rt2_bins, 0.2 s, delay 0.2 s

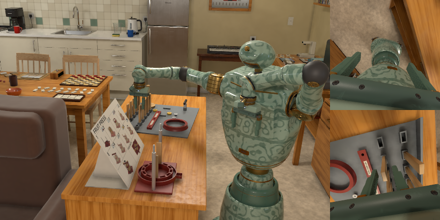R 274 -664 128, 1 0 -100, 55 -84 1, 34. L 287 72 226, 0 0 -100, 0 -100 0, 110. Base. Camera 1534 828 832, -66 -67 -35, -72 70 2

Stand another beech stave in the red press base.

0 128 128 128 127 127 127 176 128 128 128 128 128 128 0 128 128 128
